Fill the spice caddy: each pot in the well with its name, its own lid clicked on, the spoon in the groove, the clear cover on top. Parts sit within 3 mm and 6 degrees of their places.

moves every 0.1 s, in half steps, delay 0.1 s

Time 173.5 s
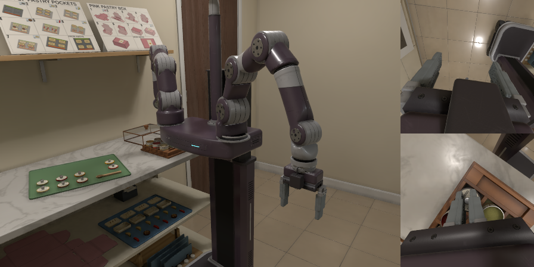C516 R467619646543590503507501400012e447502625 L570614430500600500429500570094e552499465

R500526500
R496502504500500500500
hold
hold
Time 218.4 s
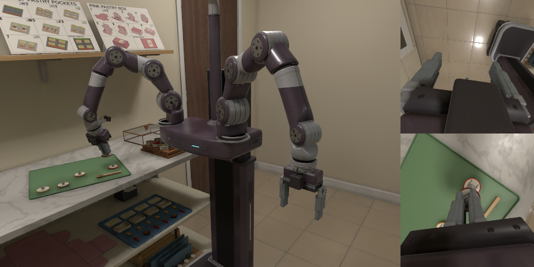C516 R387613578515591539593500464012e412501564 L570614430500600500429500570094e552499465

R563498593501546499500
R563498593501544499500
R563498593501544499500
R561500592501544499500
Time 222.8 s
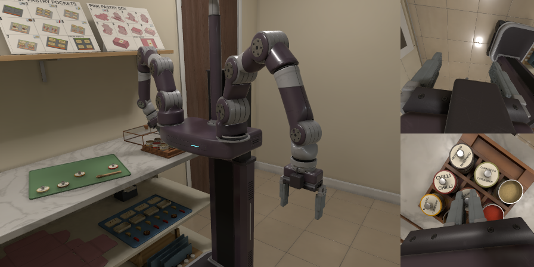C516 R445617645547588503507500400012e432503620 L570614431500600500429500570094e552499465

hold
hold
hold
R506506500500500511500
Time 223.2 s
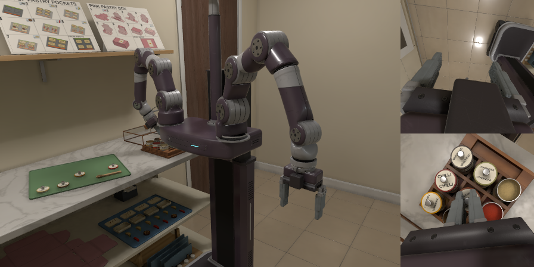C516 R444616645551586503507500400012e431504620 L570614430500600500429500570094e552499465

R508514500500500520500
R506514500500500514500
R503512500499500504500
hold
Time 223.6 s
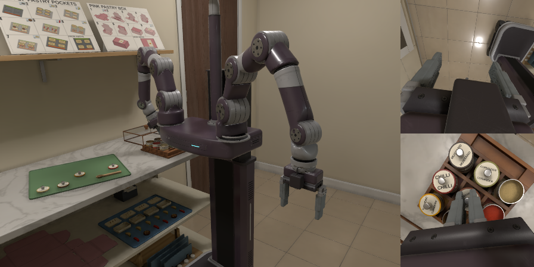C516 R445619645542591503506500400012e434503621 L570614430500600500429500570094e552499465

R497502500500500500512
hold
hold
hold
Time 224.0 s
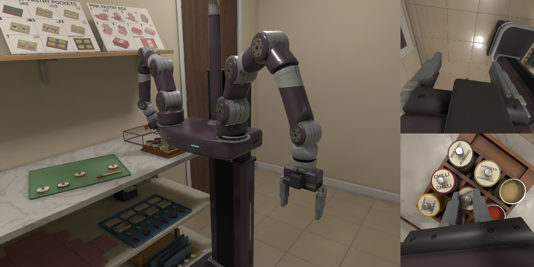C516 R445619645542591503506500400024e434503622 L570614430500600500429500570094e552499465

R499496499
R491476489500494500500
R479456476500486500503
R456464454500472500500
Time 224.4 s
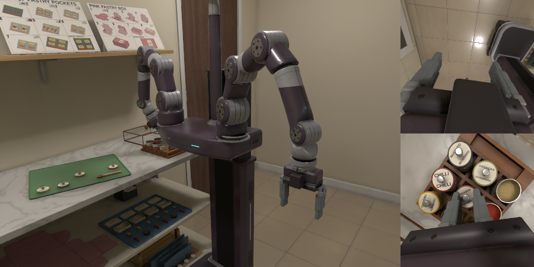C516 R443615643542591505512500401027e434499617 L570614431500600499429501570094e552499465

R436482434499460499500
R428496425499454499500
R426502424500454500504
R426506421499454501500
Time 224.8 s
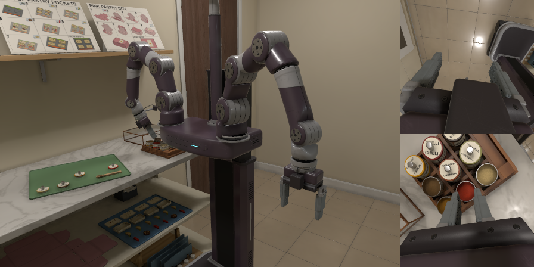C516 R428612627539590520543501410031e426496602 L570614430500600500429501570094e552499465

R426506421497454500500
R425506423497454500500
R425506423496452501505
R425506423496452501500
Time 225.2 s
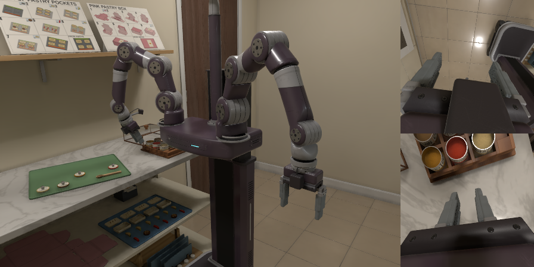C516 R411614610530590532573500431036e418497586 L570614430500600500429501570094e552499465

R423506421499454501500
R423506421499454501500
R422506420497452500504
R422506420497452500500
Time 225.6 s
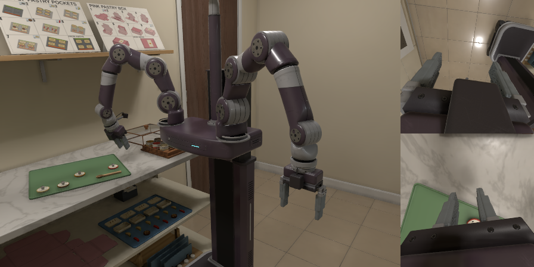C516 R394615592517590540592500461040e413500572 L570614430500600500429501570094e552499465

R422506420496454501500
R422504420496454501500
R422504420499452501504
R422506420499452501500
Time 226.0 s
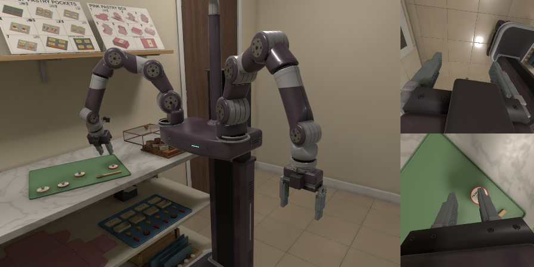C516 R377616574502590543600499496044e409505560 L570614430500600500429501570094e552499465

R422506417499452501500
R422504417499452501500
R422504417499452501504
R422506417497452500500
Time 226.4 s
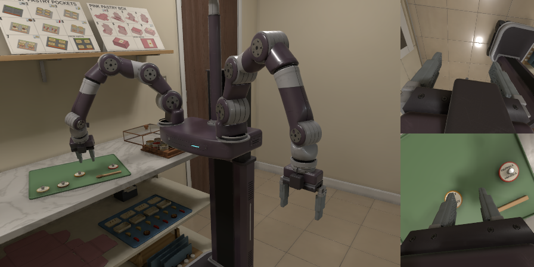C516 R359617556487590541595499532048e406511550 L570614430500600500429500570094e552499465

R422506417497452500503
R422504417499452501500
R423504415497450503500
R426504415497452503500
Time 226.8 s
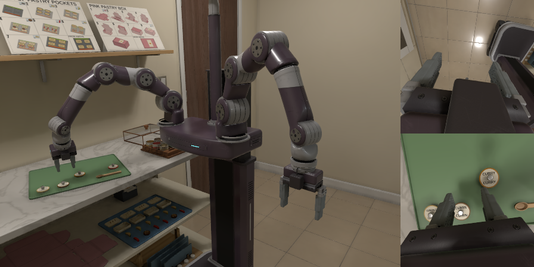C516 R342618537474591533577499564051e402520543 L570614430500600500429500570094e552499465

R428504420499454501503
R440504432499462501500
R455502449497470503500
R474498475
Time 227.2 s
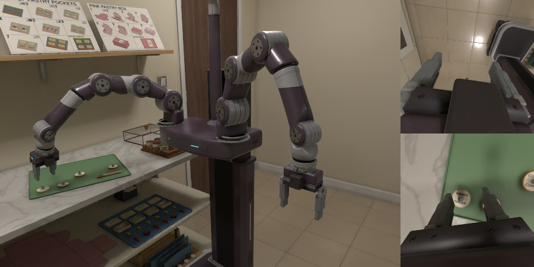C516 R329619522466591525556499583054e399529538 L570614430500600500429500570094e552499465

R491498494499494501500
hold
hold
hold
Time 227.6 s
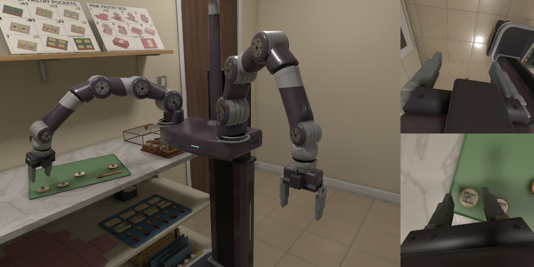C516 R328619521465591523554499584054e399530538 L570614430500600500429500570094e552499465

hold
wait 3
R501522501499500501478
R500544500499500501476
R500550500
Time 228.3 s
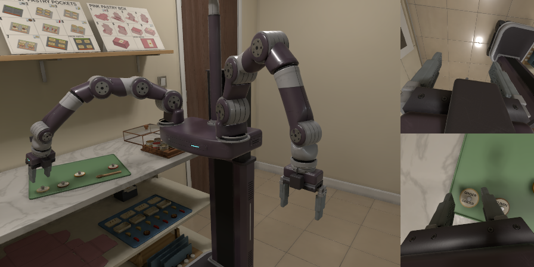C516 R328623521464591523554500584030e398534538 L570614430500600500429500570094e552499465

R500542500
R501524501
hold
hold
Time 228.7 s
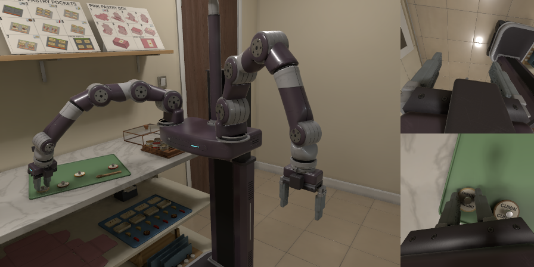C516 R328630521464590523554500584030e397538537 L570614430500600500429500570094e552499465

hold
R500498503499500499470
hold
hold
